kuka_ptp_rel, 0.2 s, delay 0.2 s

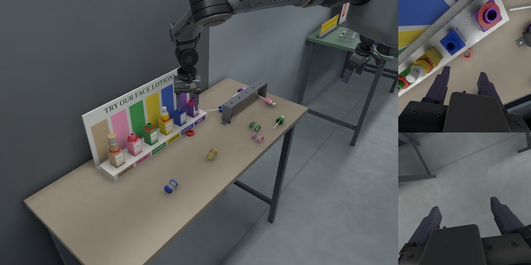R joints -29 10 -7 129 -5 -89 1, 299 -237 933, 19 -6 -98, 25 -96 11, 94. L joints 55 87 -88 97 -58 -6 78, 318 560 954, 0 1 -100, -34 -94 0, 54. Torso joints 578. Base. Camera -647 919 1611, 73 -31 -60, -39 -92 0

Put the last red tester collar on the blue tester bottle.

R: PTP_REL {A1 -0.01, A2 -0.07, A3 0.07, A4 0.19, A5 -0.02, A6 -0.19, A7 -0.08}
L: PTP_REL {A1 1.67, A2 -2.57, A3 -5.68, A4 -2.93, A5 4.10, A6 0.50, A7 16.05}
SET_torso({t1 -1.2})
